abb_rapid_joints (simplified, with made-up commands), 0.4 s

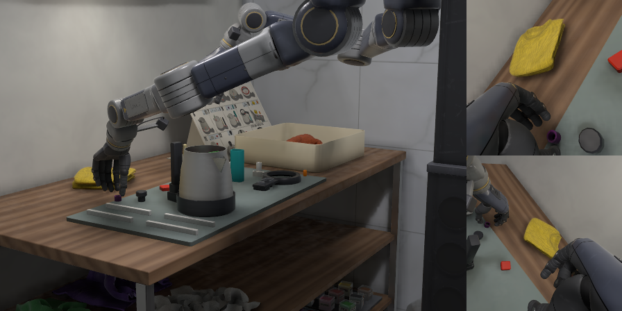R joints 40 79 -75 87 65 -70 22, 590 -138 251, -1 1 -100, 92 39 0, 19, tips 15 23 125, 15 71 125, 6 44 74, -10 40 66, -21 39 59. L joints 10 67 -82 30 77 -37 -9, 710 85 42, 0 0 -100, -89 46 0, 35, tips 15 -22 124, 21 -72 125, 4 -72 125, -12 -73 121, -28 -75 109. Torso joints 673. Base. Camera -445 1311 456, 54 -82 -20, -83 -55 -1
T_ROB_R: MoveAbsJ [39.6,79.1,-74.7,86.8,64.7,-69.7,22.3], v10, fine, tool0;
T_ROB_R: g_MoveTo 19.2;
T_ROB_R: Set_thumb [15.2,23.1,124.7];
T_ROB_R: Set_index [15.1,71.0,125.3];
T_ROB_R: Set_middle [6.3,43.6,73.8];
T_ROB_R: Set_ring [-9.7,40.2,66.0];
T_ROB_R: Set_little [-21.3,39.3,59.3];
T_ROB_L: MoveAbsJ [9.7,67.3,-82.0,30.4,77.3,-37.3,-9.4], v10, fine, tool0;
T_ROB_L: g_MoveTo 35.2;
T_ROB_L: Set_thumb [14.6,-21.9,124.5];
T_ROB_L: Set_index [20.6,-72.3,125.5];
T_ROB_L: Set_middle [4.0,-71.8,124.9];
T_ROB_L: Set_ring [-12.2,-73.0,121.4];
T_ROB_L: Set_little [-27.7,-74.6,109.1];
Set_torso [673.2];
Set_base [0.0,0.0,0.0];

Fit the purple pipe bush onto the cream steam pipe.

T_ROB_R: MoveAbsJ [39.7,79.0,-74.8,87.0,64.6,-69.6,22.4], v10, fine, tool0;
T_ROB_R: g_MoveTo 19.3;
T_ROB_R: Set_thumb [15.3,23.1,124.7];
T_ROB_R: Set_index [15.0,70.2,125.2];
T_ROB_R: Set_middle [6.6,43.3,73.5];
T_ROB_R: Set_ring [-9.7,40.2,66.2];
T_ROB_R: Set_little [-20.7,39.0,59.6];
T_ROB_L: MoveAbsJ [7.7,65.7,-80.3,26.3,78.8,-35.7,-13.2], v50, fine, tool0;
T_ROB_L: g_MoveTo 21.3;
T_ROB_L: Set_thumb [15.9,-34.2,122.2];
T_ROB_L: Set_index [20.6,-65.5,124.3];
T_ROB_L: Set_middle [4.0,-69.8,124.9];
T_ROB_L: Set_ring [-12.1,-68.3,121.4];
T_ROB_L: Set_little [-27.7,-70.6,109.1];
